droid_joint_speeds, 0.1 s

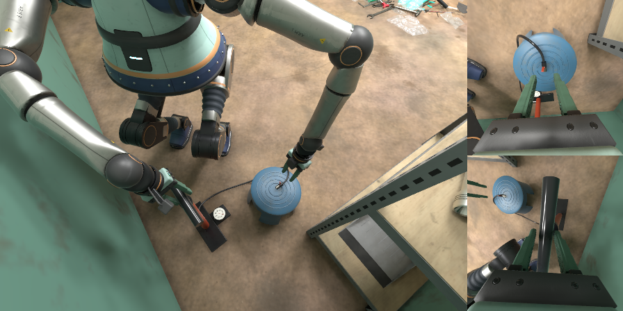R joints 84 -16 -116 53 -66 57 14, 419 157 500, -11 24 -96, 73 -64 -24, 37. L joints 35 76 -111 82 108 -7 -56, 197 483 286, 13 -11 -99, 70 72 1, 36. Torso joints 37. Camera 566 363 1117, -44 -12 -89, -21 98 -3

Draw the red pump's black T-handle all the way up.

[-0.02, -0.01, 0.01, -0.05, 0.02, 0.04, -0.06, 1.00, 0.21, 0.16, -0.14, 0.22, -0.47, -0.04, 0.44, 0.55, 0.000]
